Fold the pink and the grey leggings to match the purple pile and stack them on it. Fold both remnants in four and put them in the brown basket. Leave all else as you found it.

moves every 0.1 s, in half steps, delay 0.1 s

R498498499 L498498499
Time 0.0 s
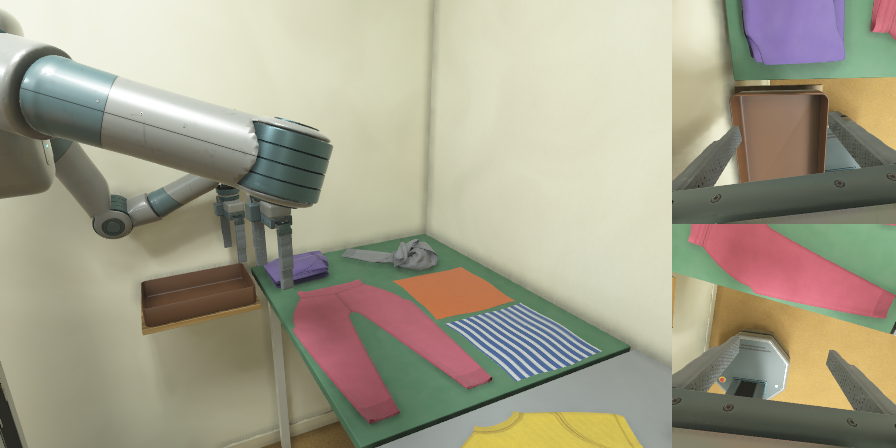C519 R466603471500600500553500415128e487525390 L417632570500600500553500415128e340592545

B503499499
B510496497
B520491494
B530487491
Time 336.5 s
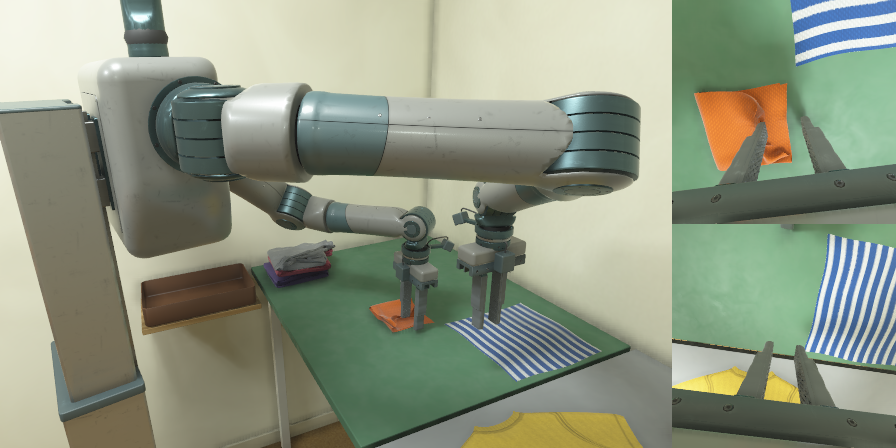C519 R575624454500600500590500543031e571520377 L545653504498600504543504410050e468585535

hold
L501494491e510492497
L507492480498500499500e514490490
L512492469
L514492466
L514494466
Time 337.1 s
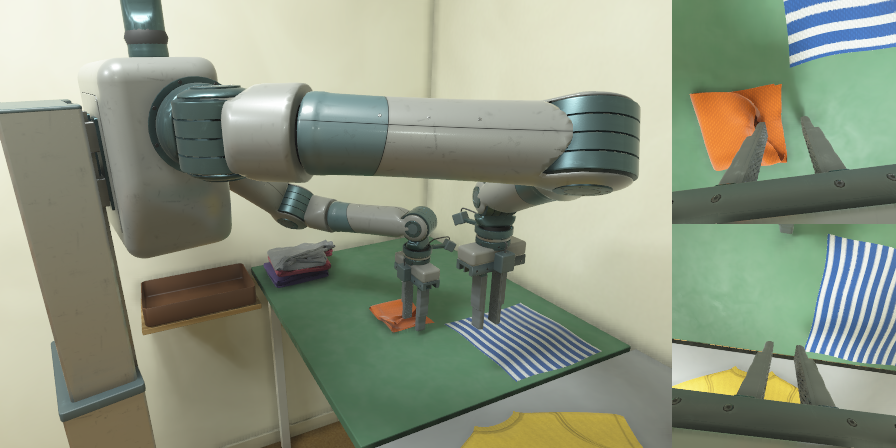C519 R575624454500600500590500543031e571520377 L546653501498600503543503410050e470583533

L511494471501500498497
L507492480503500500497
L501488491
L497480500504500501500
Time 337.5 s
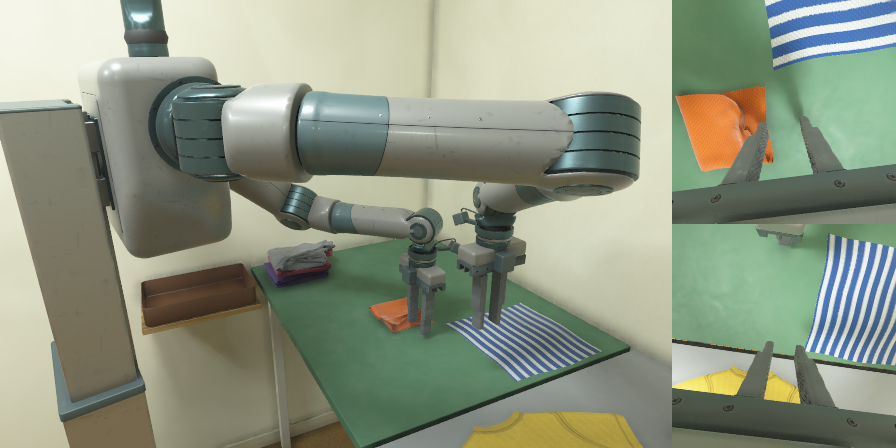C519 R575624454500600500590500543031e571520377 L548652496498600504543504410047e472583530

L494472508506500502497
L490464518506500502500
L486460524505500503500
L487468522503500502500
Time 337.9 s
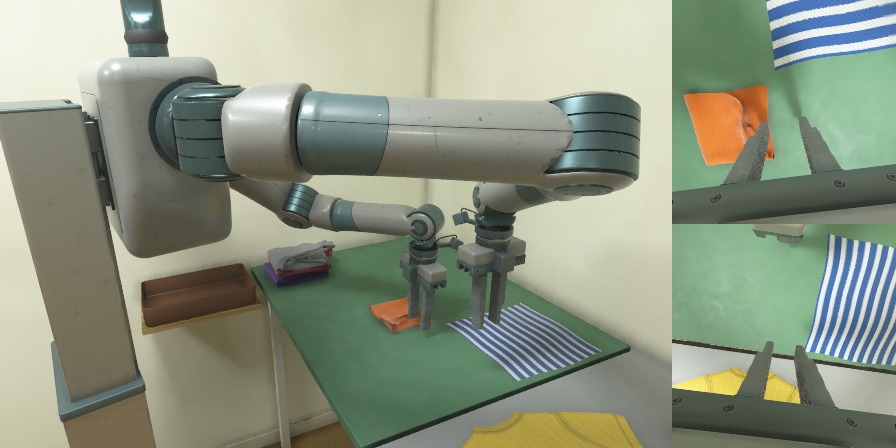C519 R575624454500600500590500543031e571520377 L548648498498600507543507410044e473581532

hold
hold
hold
hold
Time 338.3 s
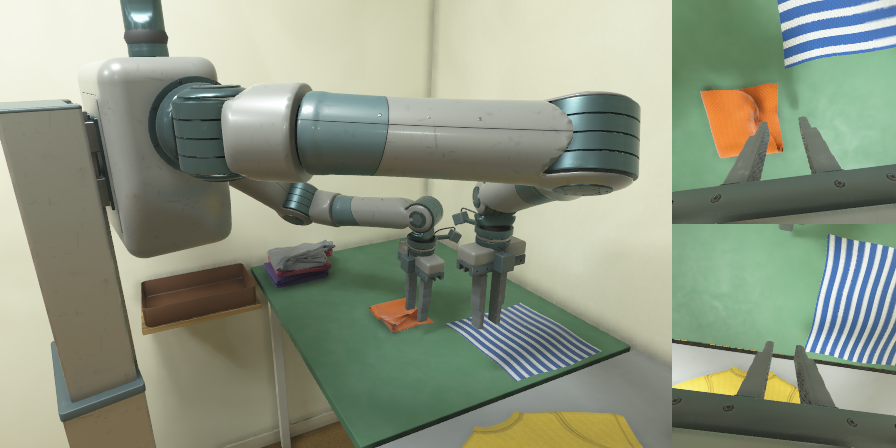C519 R575624454500600500590500543031e571520377 L547645500497600508542508410044e473580533

L499496522498500499500
L503494541497500498500
L506494558494500498500
L507494559492500497500
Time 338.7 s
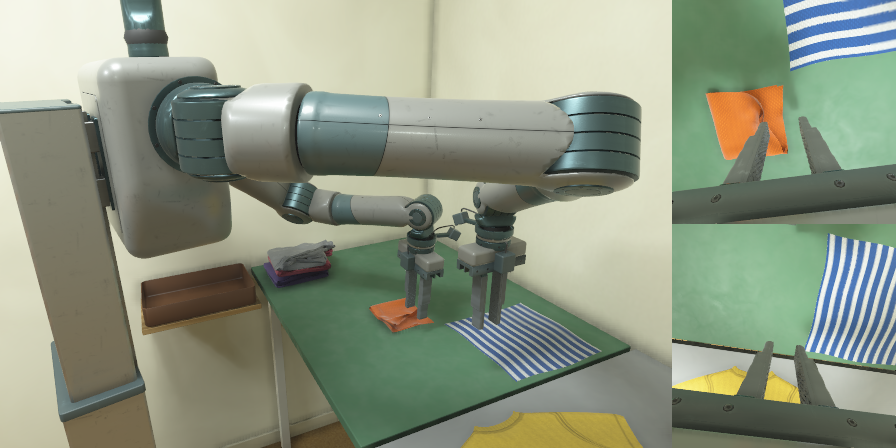C519 R575624454500600500590500543031e571520377 L547645504497600506542507410044e471580536

L507496553492500497500
L503496544492500497500
L503498531493500495500
L501504523493500495500
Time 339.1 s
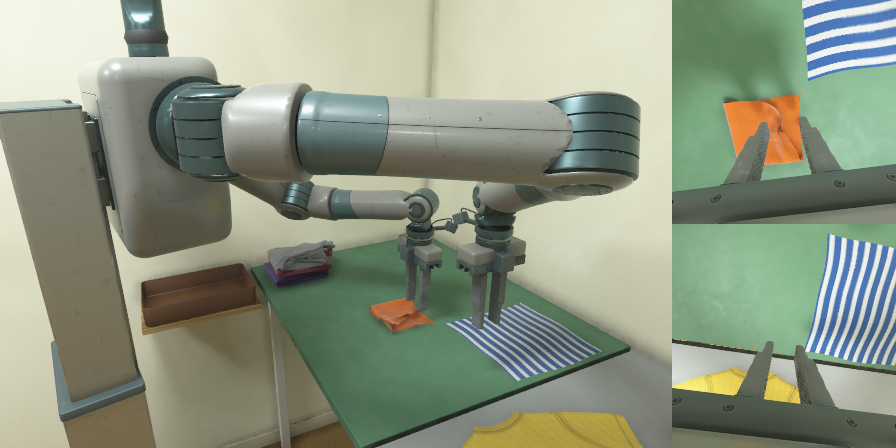C519 R575624454500600500590500543031e571520377 L549644512499600502543502410044e469579541

L500518514
L499534509
L498544506
L499546502500500500500
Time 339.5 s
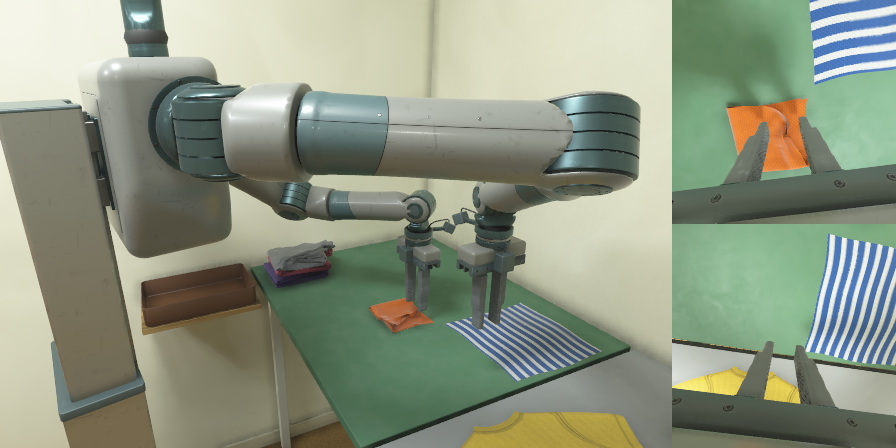C519 R575624454500600500590500543031e571520377 L549648514500600500542500409044e468581541

L503536495
L509524487
L518512474
L527506465
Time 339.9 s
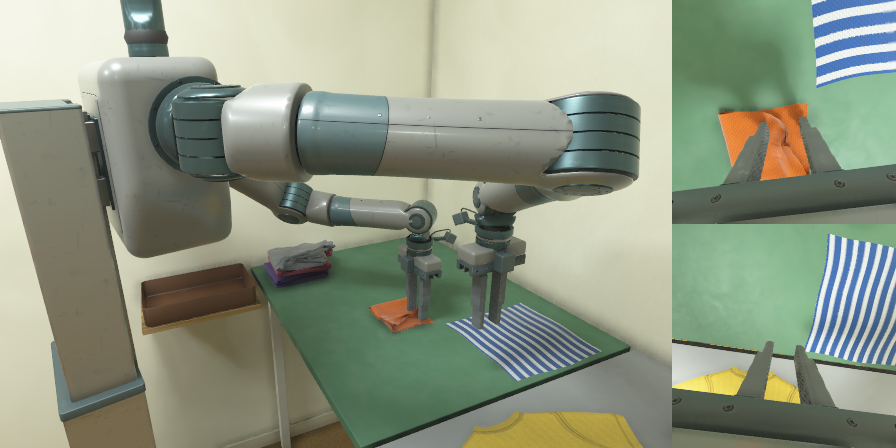C519 R575624454500600500590500543031e571520377 L550654512500600500543500409044e469582538

L531502459
L534502458
L538502460
L539500462
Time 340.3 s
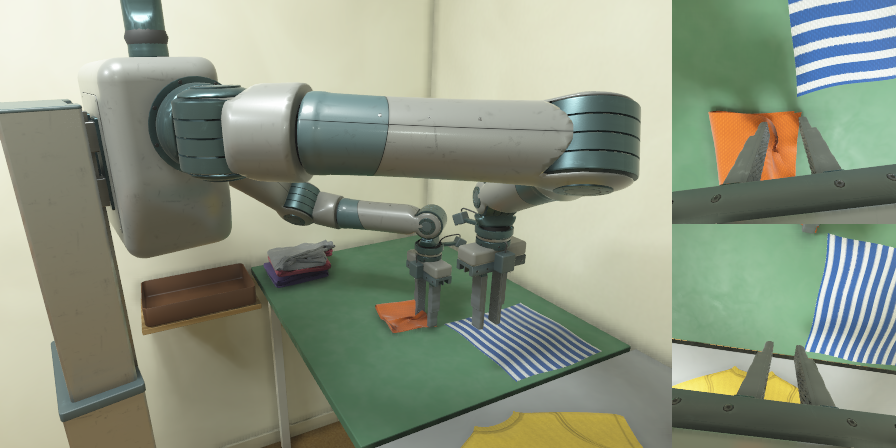C519 R575624454500600500590500543031e571520377 L556655506499600500543500410044e474580530

L535498468
L527496475
L515492486
L503486492e511486495
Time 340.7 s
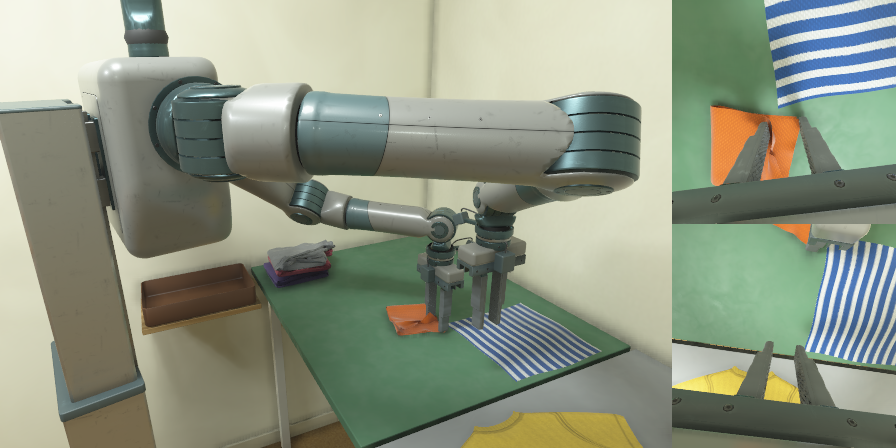C519 R575624454500600500590500543031e571520377 L561654502500600500542500409044e479577524

L490474500
L480464503
L471452509
L465448512
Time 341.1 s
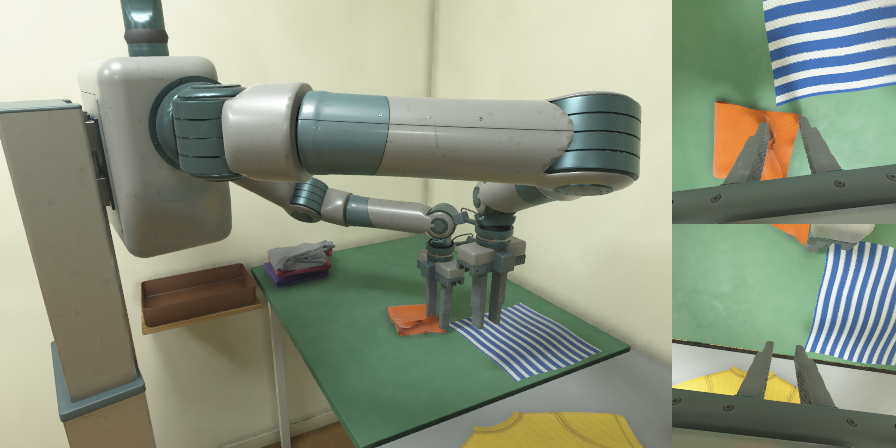C519 R575624454500600500590500543031e571520377 L559650502500600500543500410044e478577528

L470458511
hold
hold
hold
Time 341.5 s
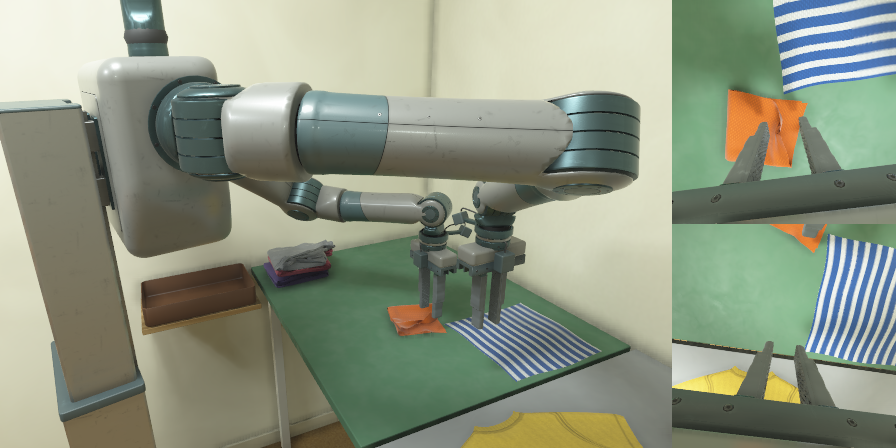C519 R575624454500600500590500543031e571520377 L556645503500600500543500410044e476577532

hold
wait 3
L496496502500500500491
L486496512500504500500
L477496523502508501487
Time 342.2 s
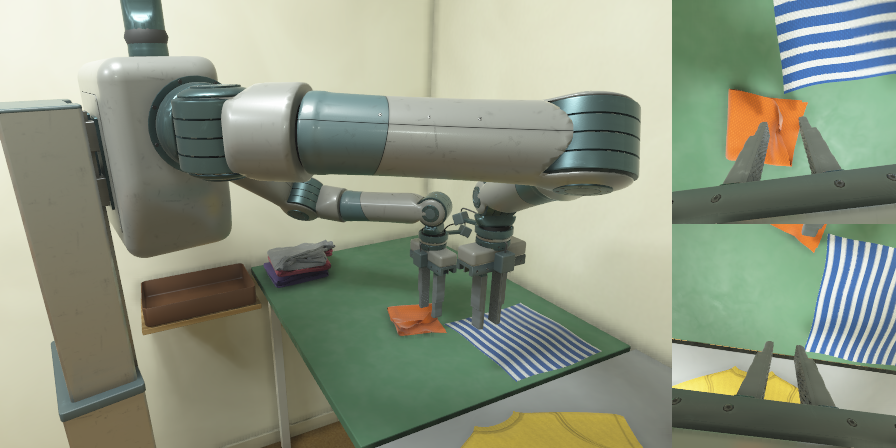C519 R575624454500600500590500543031e571520377 L556645503500600500542500409035e475577533

L468498531502512501500
L465500532502512501491
L469500530502512501500
L474500523502512501497
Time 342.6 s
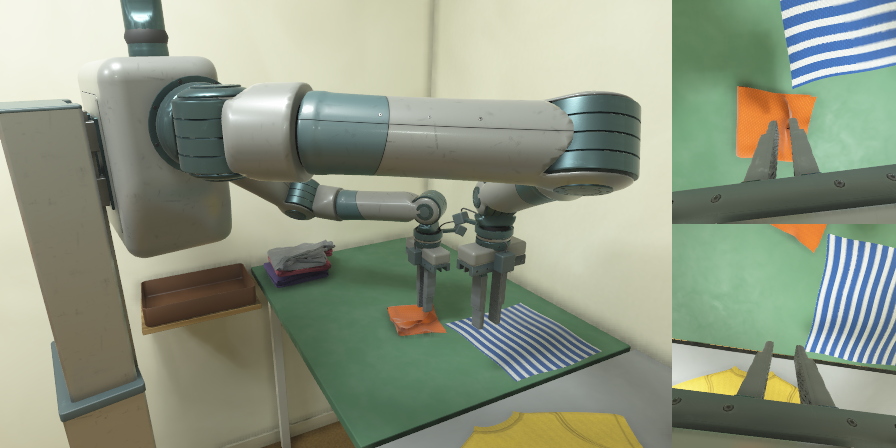C519 R575624454500600500590500543031e571520377 L552645508499600501537501407016e472578538

L480504515502510501500
L484508509502508501500
L488520506
L489530505
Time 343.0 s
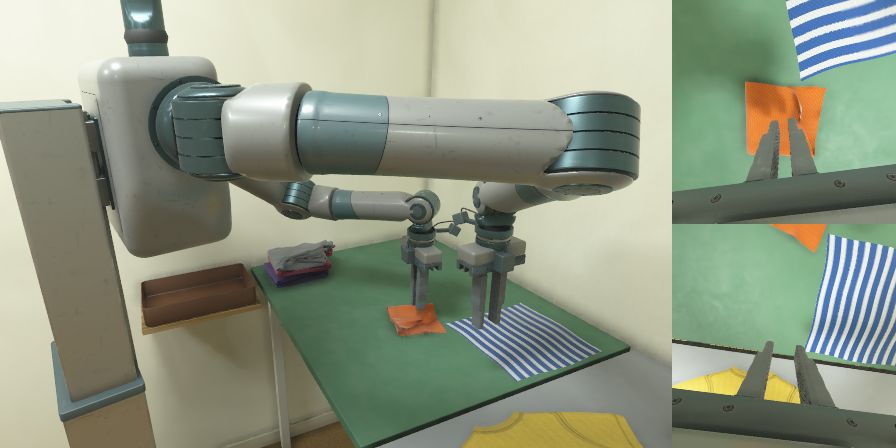C519 R575624454500600500590500543031e571520377 L549646510499600502532502405013e470579539

L490542503
L493546503
L496536502
L497524500
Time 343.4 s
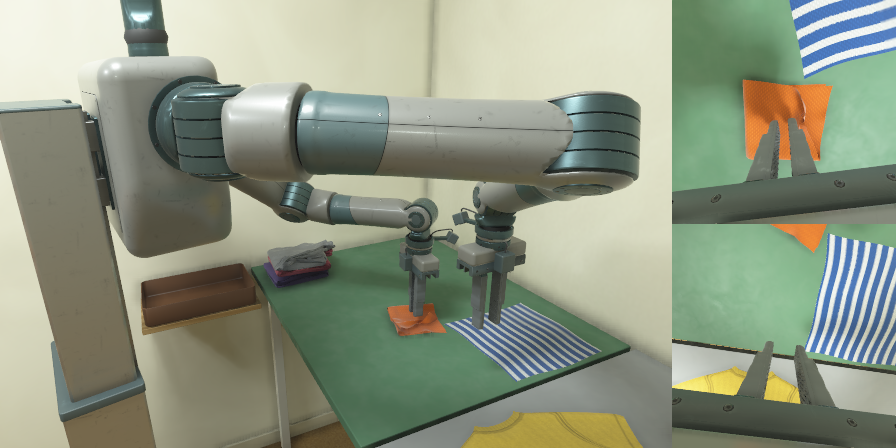C519 R575624454500600500590500543031e571520377 L548652511499600502532503405013e469581538

L497512500
L496506499
L497504500
L497504500
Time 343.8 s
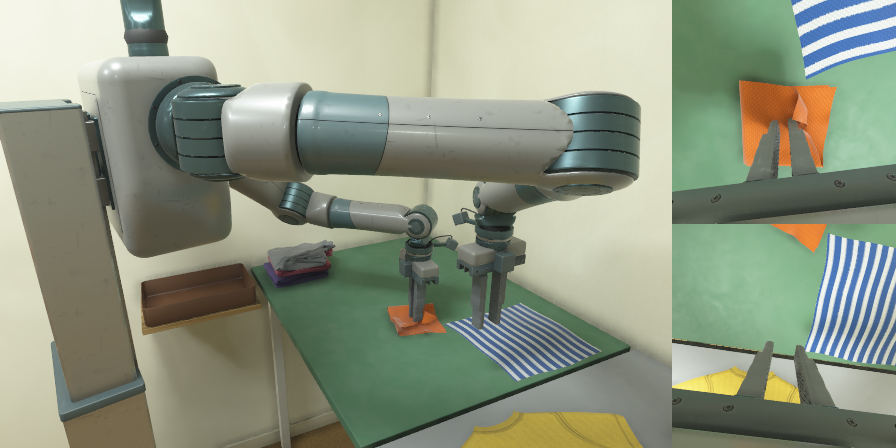C519 R575624454500600500590500543031e571520377 L548655511499600502532503405013e469582538

L497504500
hold
hold
hold
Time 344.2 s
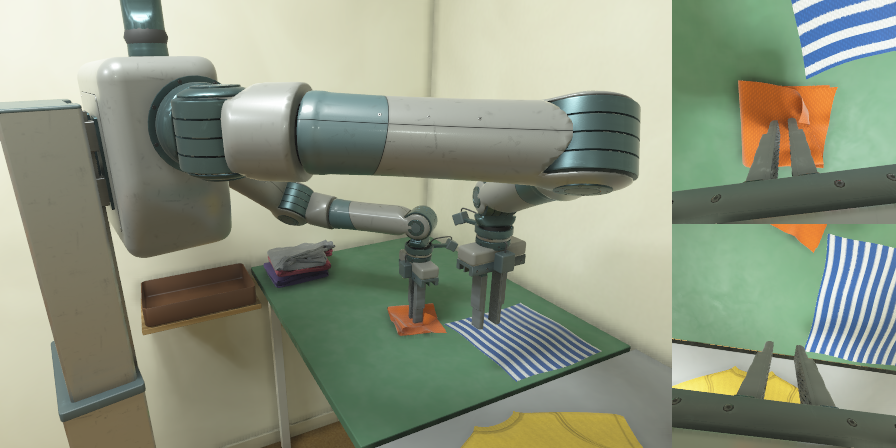C519 R575624454500600500590500543031e571520377 L548655511499600502532502405013e468582537

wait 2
L497500500501500498504
L498500499
L498500496500500500507
L499500494
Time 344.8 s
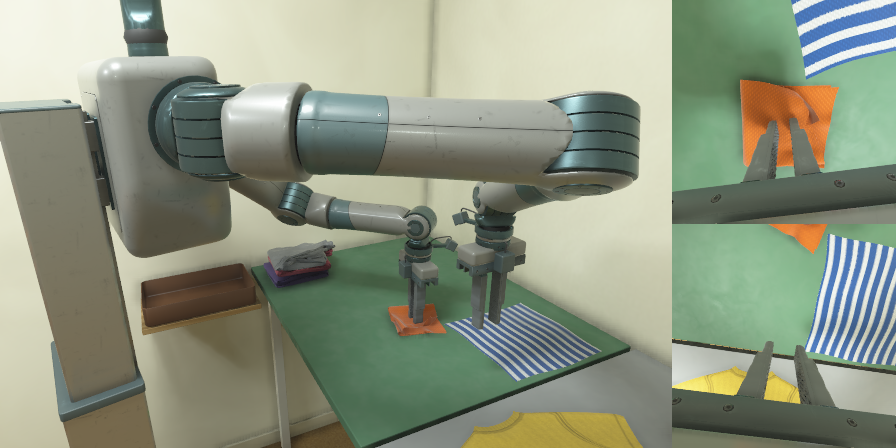C519 R575624454500600500590500543031e571520377 L548655510499600503532503405022e468582537

L500500493500500500505
L500502493
L500502490500500500504
hold
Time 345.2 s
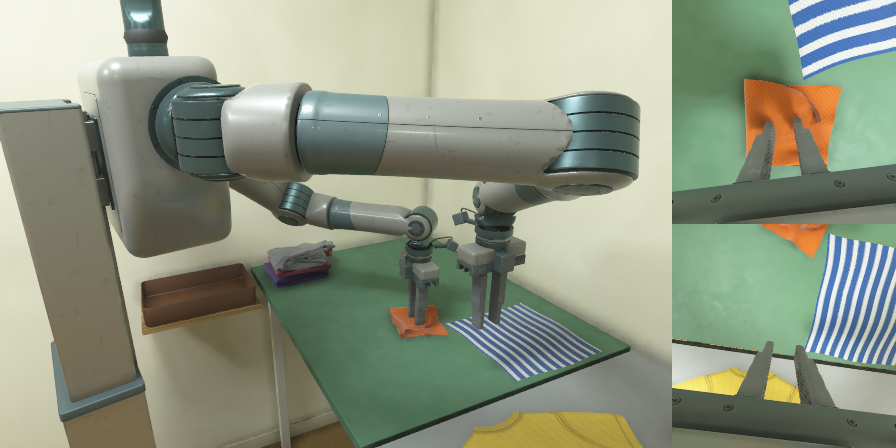C519 R575624454500600500590500543031e571520377 L549655510499600502532503405031e469582537

L500500490500500500505
hold
L500502490500500500505
L499502492
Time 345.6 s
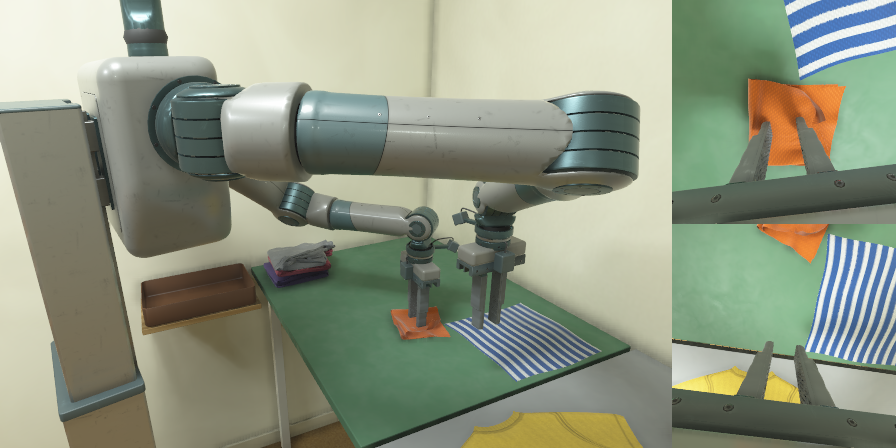C519 R575624454500600500590500543031e571520377 L549655508499600502532502405041e469582536

L500502490500500500505
hold
L500502493500500500505
L500500493
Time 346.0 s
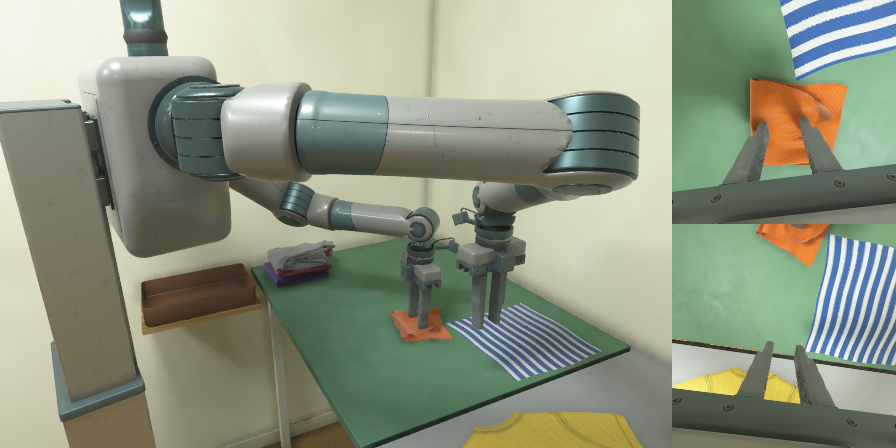C519 R575624454500600500590500543031e571520377 L549655507499600502532502405050e470582535

L501502491500500500506
L500502490
L499502492500500500505
L499502492
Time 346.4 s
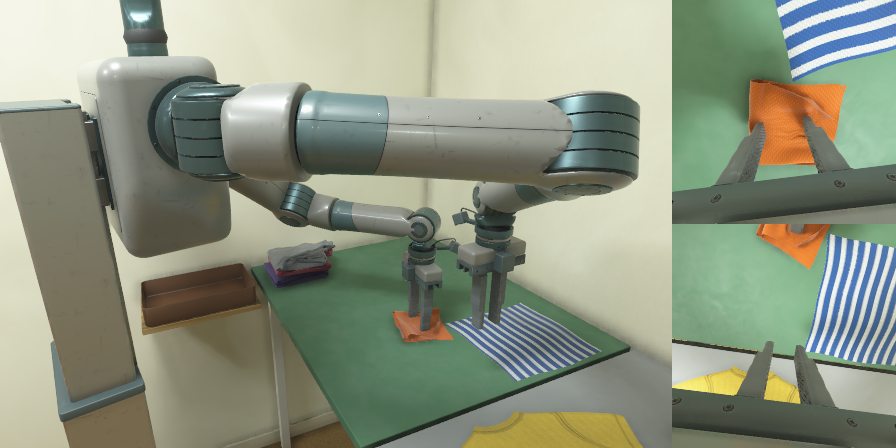C519 R575624454500600500590500543031e571520377 L550655506499600502532502405060e470582534

hold
L499500494
hold
hold
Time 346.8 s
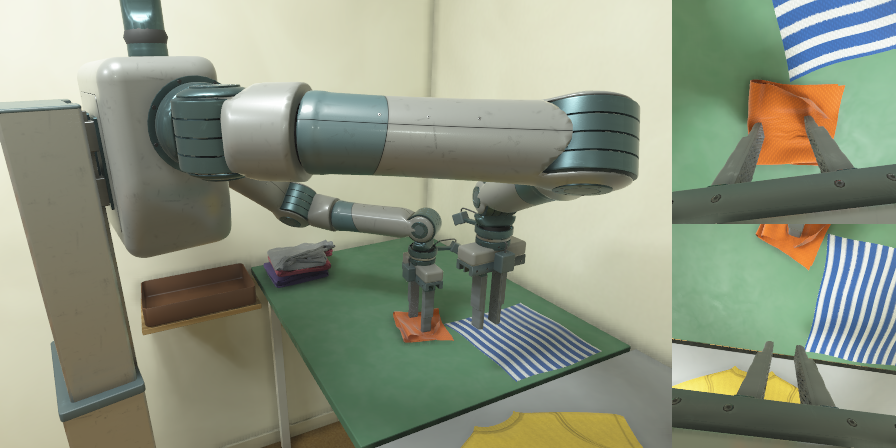C519 R575624454500600500590500543031e571520377 L550655505499600502532502405060e471582534

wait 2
L497492500
L497484500
L498468503
L499456504501502498500
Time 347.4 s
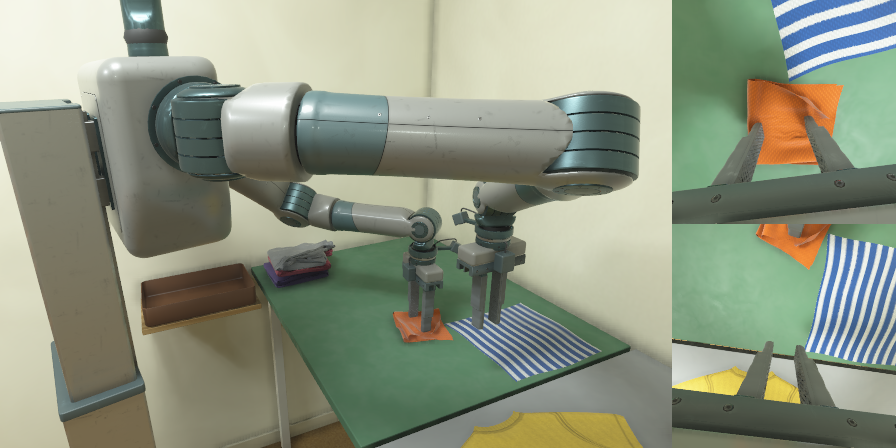C519 R575624454500600500590500543031e571520377 L550654505499600502532502405060e471582534

L499450504
L499454504
L499460504
L499468504
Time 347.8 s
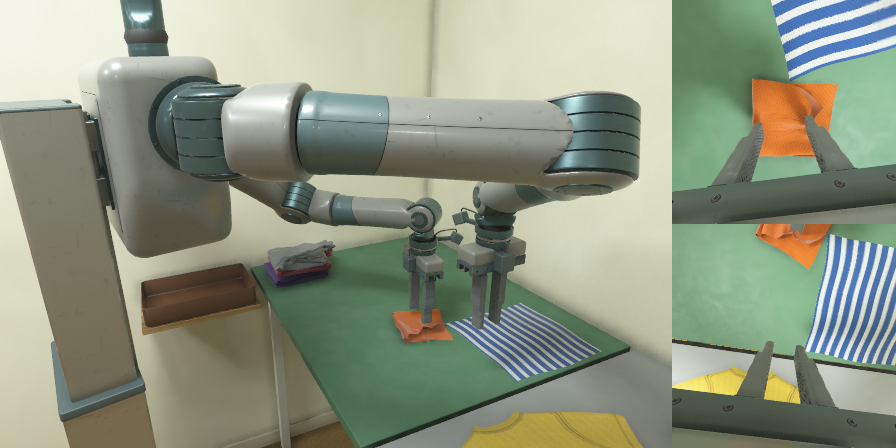C519 R575624454500600500590500543031e571520377 L550647506500600503531503405060e471580536

hold
hold
L497494500
hold
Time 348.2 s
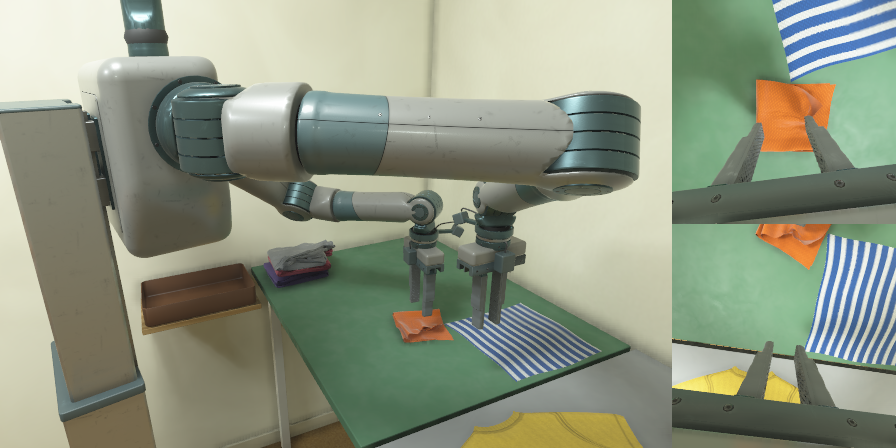C519 R575624454500600500590500543031e571520377 L550644506500600503531503405060e472579537

hold
hold
L496498502500502500489
L493500517496508499500
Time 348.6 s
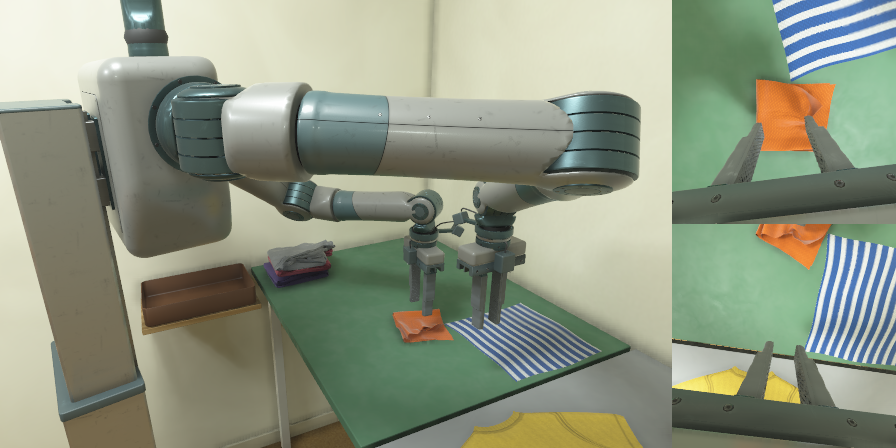C519 R575624454500600500590500543031e571520377 L550644506499600503531503405049e472579537

L490502532491514499490
L490504542487520498500
L490508539485524497493
L493512531488524496500
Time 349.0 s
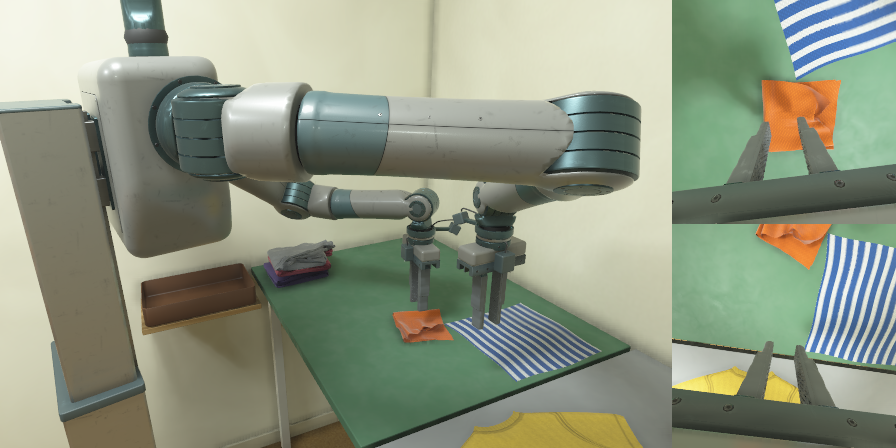C519 R575624454500600500590500543031e571520377 L549645511500600497522497402032e469579542

L493516520488520496500
L495524511492514497500
L497532505
L496542502
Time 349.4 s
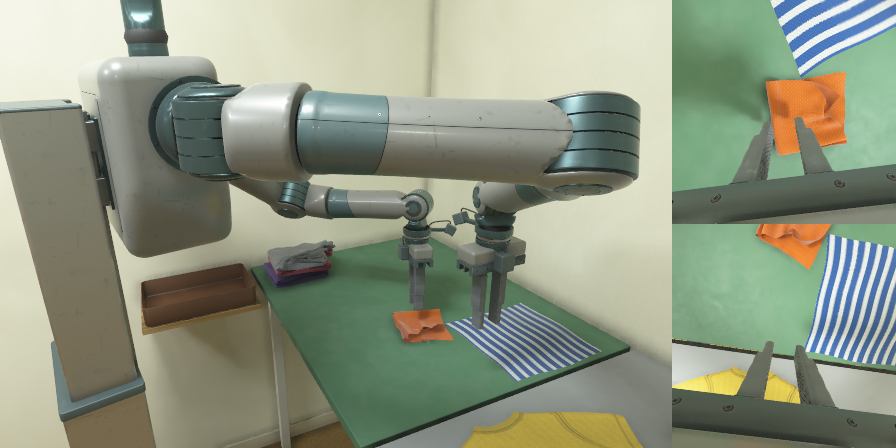C519 R575624454500600500590500543031e571520377 L549649514501600492513492401032e466580544

L497544500
L497538500500500500500
L498524499
L498514499
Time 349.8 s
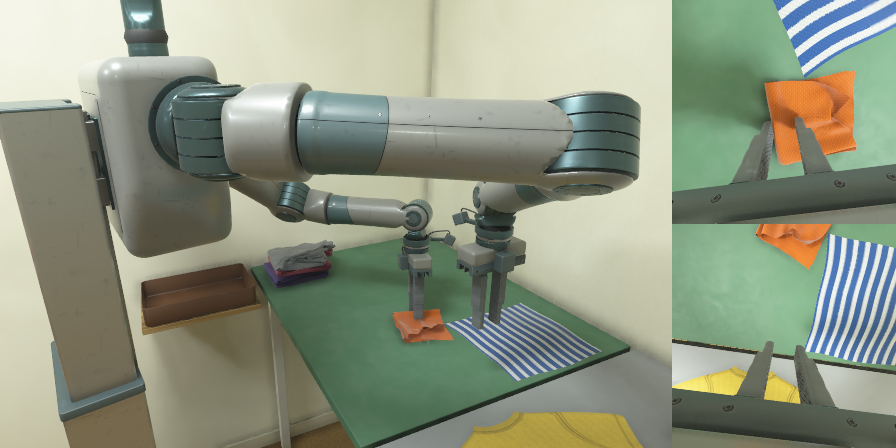C519 R575624454500600500590500543031e571520377 L549655514501600492512492401032e466582542

L498508499
L497508498
L496508499
hold
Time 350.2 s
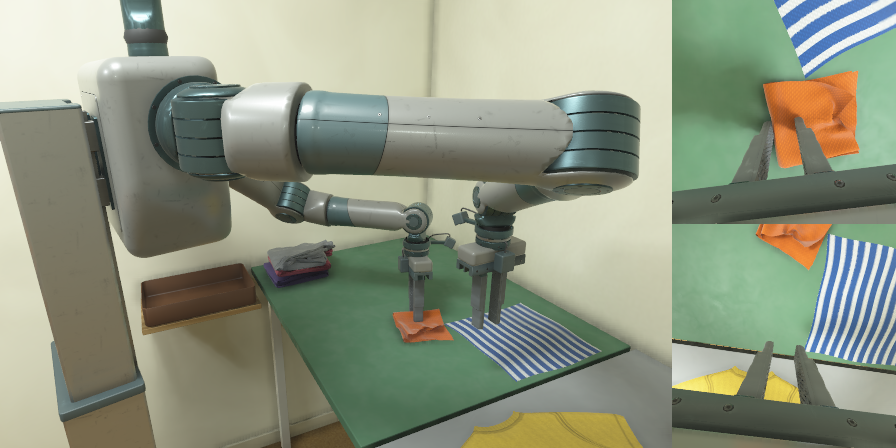C519 R575624454500600500590500543031e571520377 L549656514501600492512492401032e466582541

L497506500
hold
L497504500
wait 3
L497504500497500500500
L496504499494500498500
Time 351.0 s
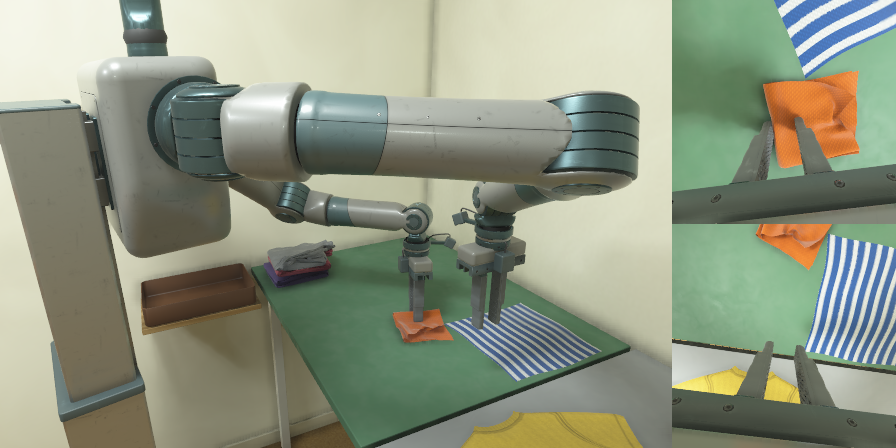C519 R575624454500600500590500543031e571520377 L549656514501600492513492401032e466582541

hold
L496504499494500498500
L497506498496500499496
L497504498496500499500
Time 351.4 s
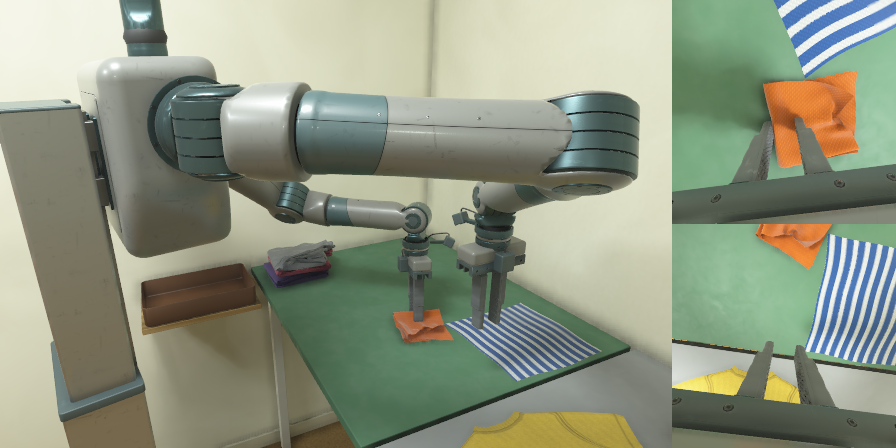C519 R575624454500600500590500543031e571520377 L549656514501599490513490401028e465582542

L496504495494500498496
L497504493493500500500
L499504492493500500496
L497502490493500500500
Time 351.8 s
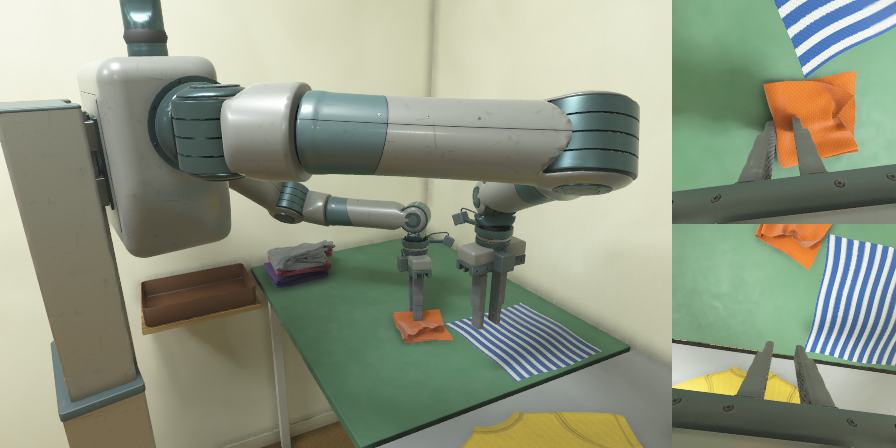C519 R575624454500600500590500543031e571520377 L549656514501599488513487402021e465582542

L498502489494500498496
L498502489491500499500
L498502489491500499496
L498502489
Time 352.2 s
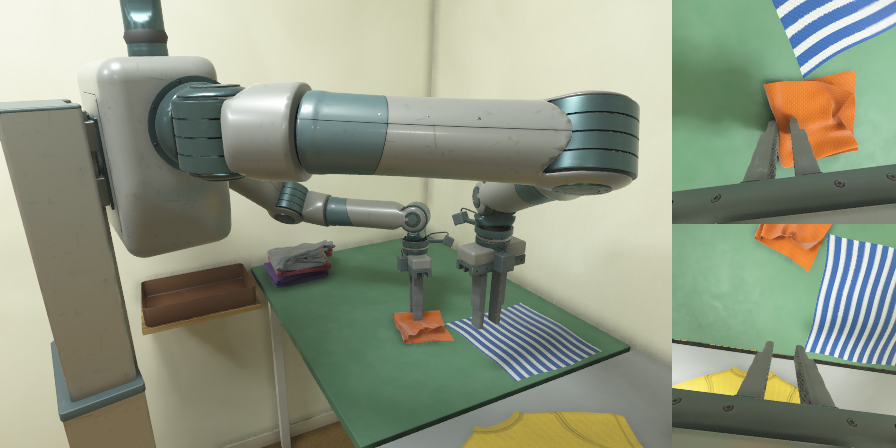C519 R575624454500600500590500543031e571520377 L549656513502599485513485402014e465583542

L498502489494500498493
L499502487496500499493
L499500492
hold
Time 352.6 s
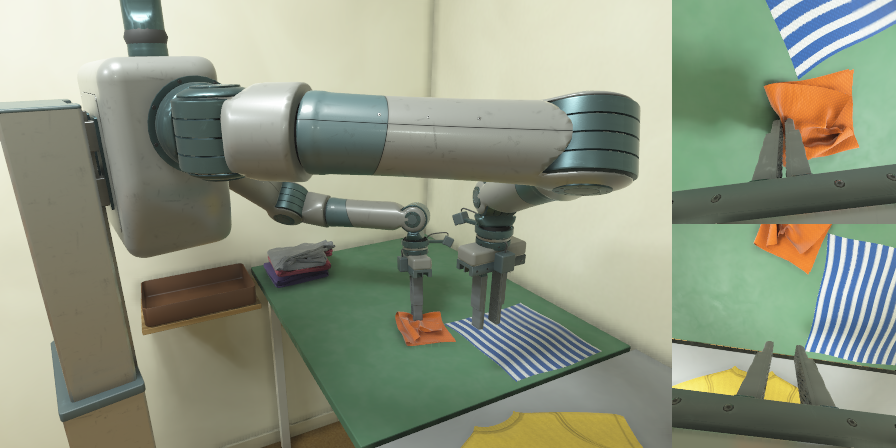C519 R575624454500600500590500543031e571520377 L549656511502598482513482402005e465583542

L497502498
hold
L496504499
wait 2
R494498501503508500500
R490500503504516501500 L496502499498500499500
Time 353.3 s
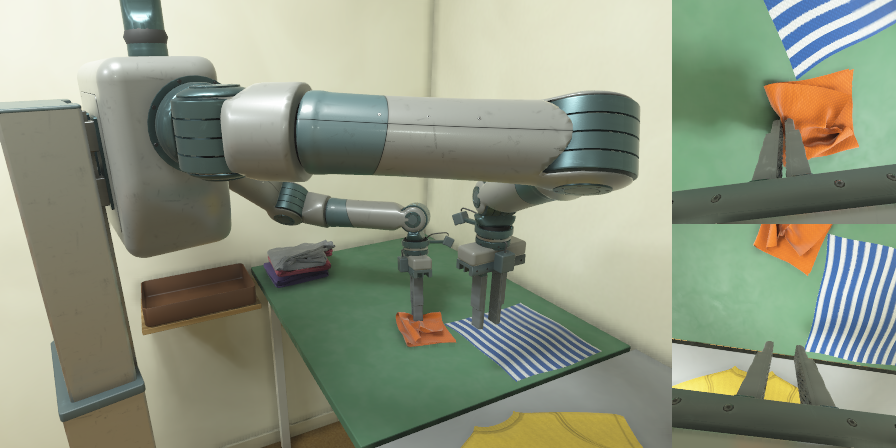C519 R575624454500600500590500543031e571520377 L549656511502598482513482402005e465583542

R487502505508528503500 L496502499497500500500
R481504509510536502500 L496500499496500499500
R480504511512544504500e496510485 L496500499494500501500
R478504511515546503500e495510482 L496500499496500499500
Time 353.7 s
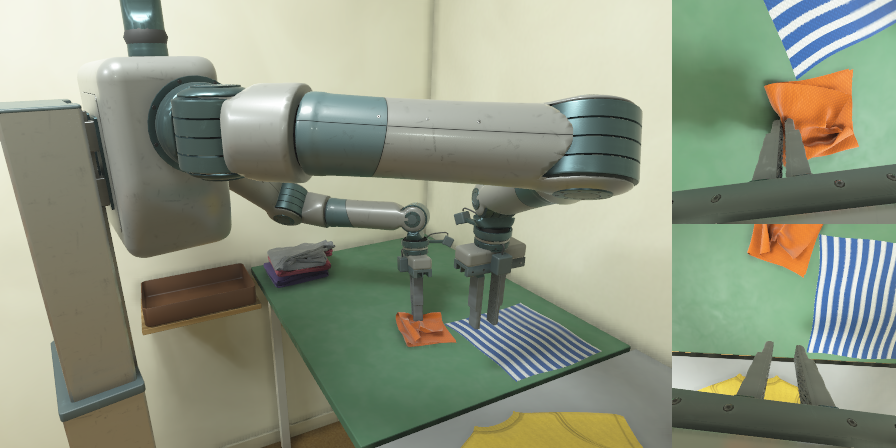C519 R574624455499600504596499529031e571521374 L549656511503598481513481403005e464584542

R476504513515548503500 L496500499496500499500
R478508511515548503500 L496498499494500498500
R478506514515548506500
R478508514515548506500 L497498500493500500500
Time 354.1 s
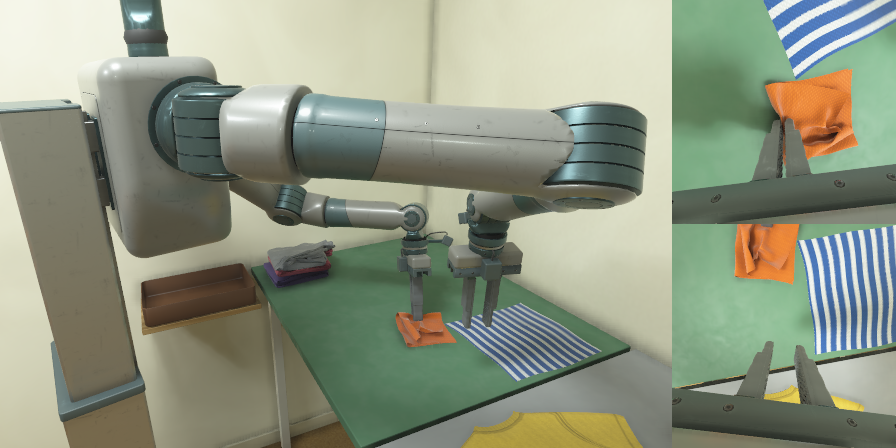C519 R570626456500599512600500504031e570523370 L549655511503597478512478403005e463584543

R478508514514548505500
R477508516514548505500 L497496500494500501495
R479508517515548503500 L497496500496500499500
R479510517515548503500 L496496502496500499500
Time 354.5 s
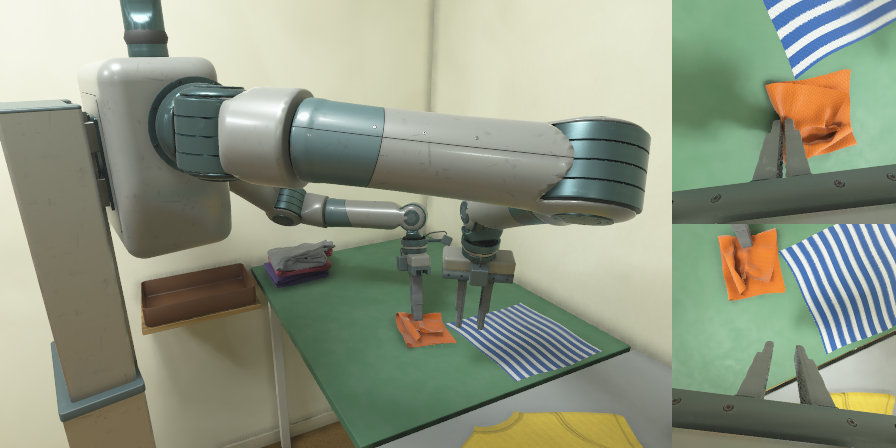C519 R567627459501598520597503478031e569527367 L549655511503597475512475404003e463584543

R479510517515548503500e494524491 L496498502494500498500
R480510518515548503500e495526494
R480510518514548505500e496522495 L497498500494500498500
R482512519515548506500
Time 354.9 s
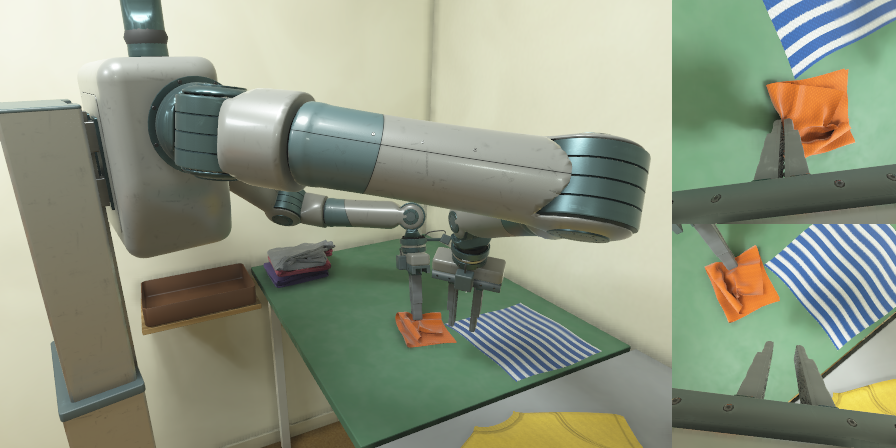C519 R565629461506596526588508454031e568530366 L549655511504596472512472405003e462584543

R481510521515546506500 L500498500496500499500
R482512519517546507500 L500498500496500499500
R483510520518544510500 L498498499494500498500
R483512520521542512500 L497498500494500498500
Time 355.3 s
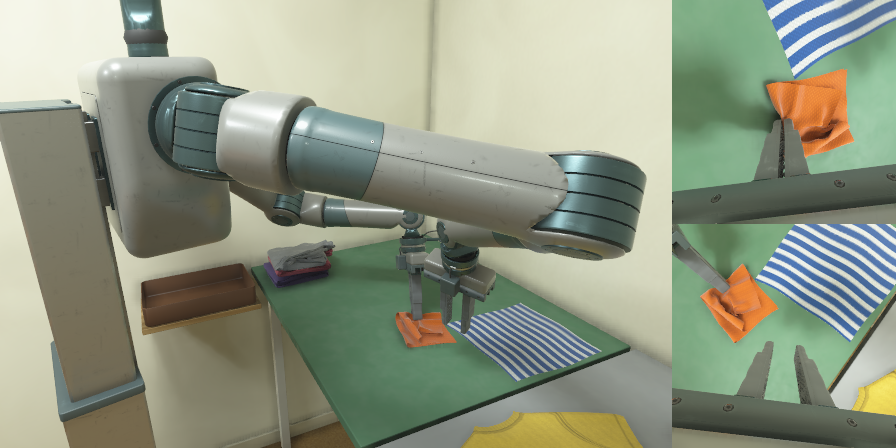C519 R562631464510594532573515434031e566536364 L549655511504595470512470405003e462585543

R483512520523542516500
R483512520525540517500 L497498500496500499500
R485512519525540517500 L497498500494500501500
R485512519525540517500 L497498500494500501500
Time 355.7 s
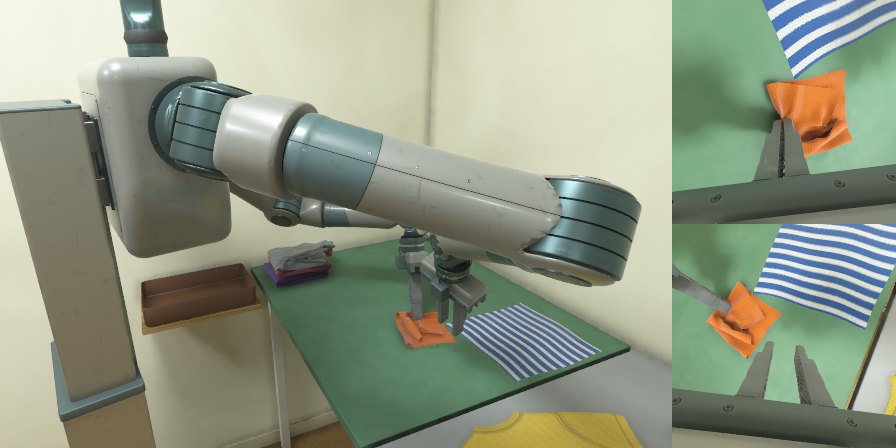C519 R560633467510591541555530422031e564542361 L549655511505594468512467406003e462585544

R483514520523540519500 L497498500496500499500
R482516522523540519500 L497498500496500499500
R483516525523540519500e481544489 L497498500496500499500
R483518525525540517500e478548489 L498498499494500498500
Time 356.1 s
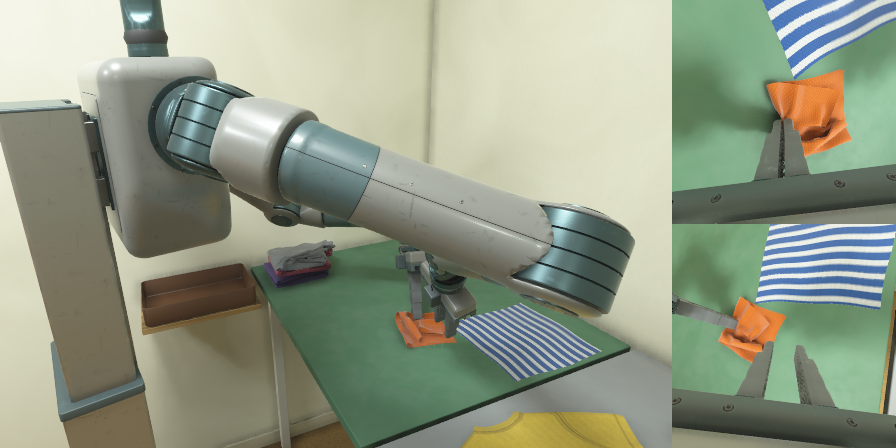C519 R558636470511586550533544417031e561548358 L549655511504594465512465407003e461585544

R484518526525540517500
R482520526525540517500 L496500499496500499500
R482520529525540517500 L497500500496500499500
R481522531525542517500 L497500500496500499500
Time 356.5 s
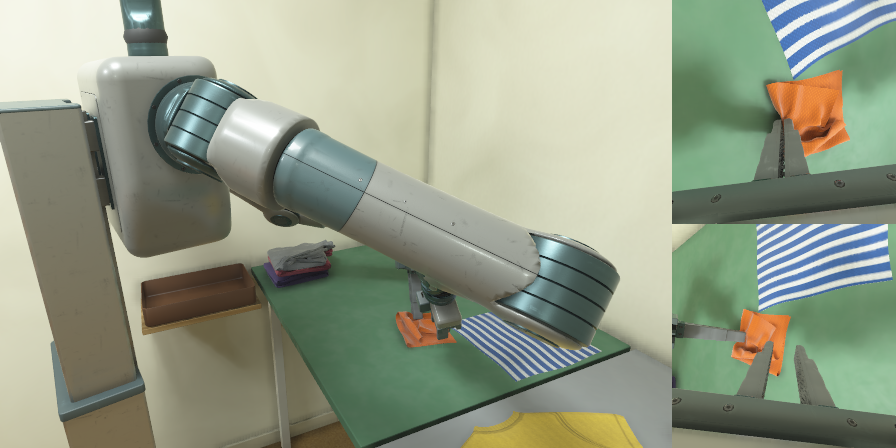C519 R556639474515580558510557418031e557557356 L549655511505593463512462408003e461585544

R481524533523540516500 L497498500494500498500
R481526538523540516500
R487528547520532514500 L497498500496500499500
R492528553516522511500e478562536
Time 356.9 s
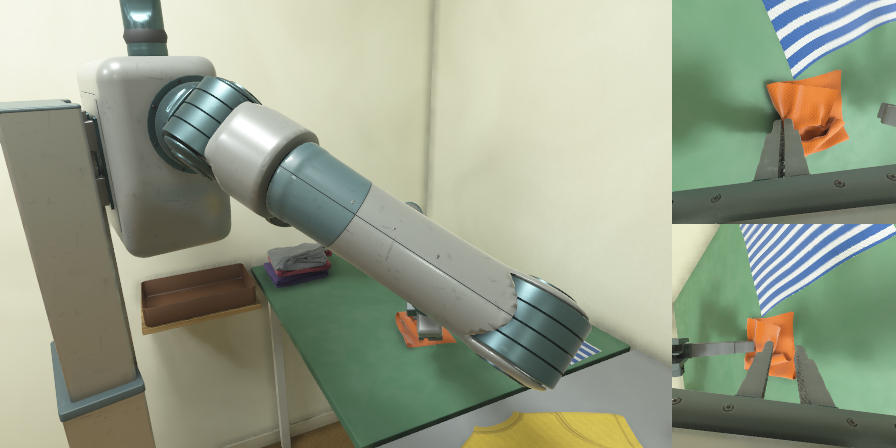C519 R553643480520574564487566426031e550569357 L549655511505592460512460409003e461585544

R498526555511514508500e488546541
R501522547508510506500e494534540
R501514533
hold
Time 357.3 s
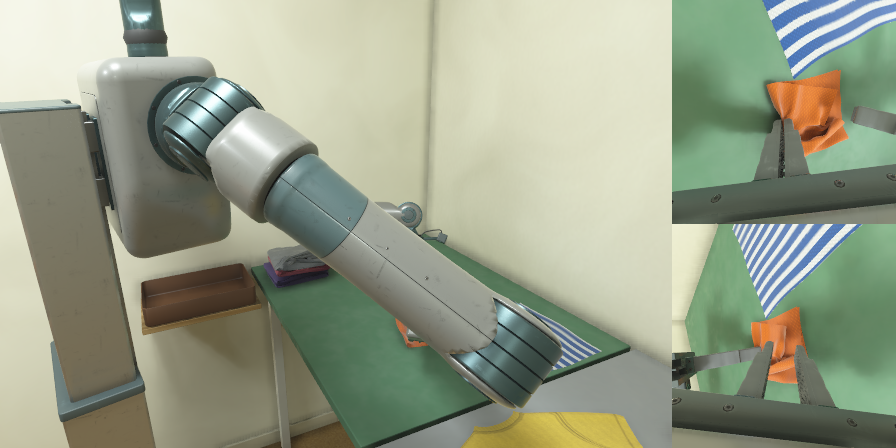C519 R553647488522571566478570432031e549576363 L549655511505591460512459409003e461585544

hold
hold
hold
R500504503494500501500 L498498499496500499500
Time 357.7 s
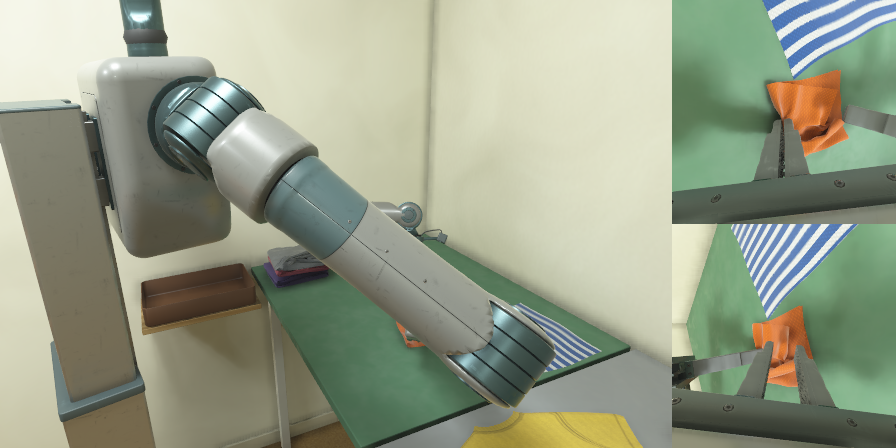C519 R553648489523571567477570433031e549576363 L549655511505591460512459409003e461585544

R502510504489500505500 L498496499493500500500
R504512508484500506500 L498494499491500499500
R505512511481500506500 L498494499490500498500
R504510512481498506500 L497494498490500498500
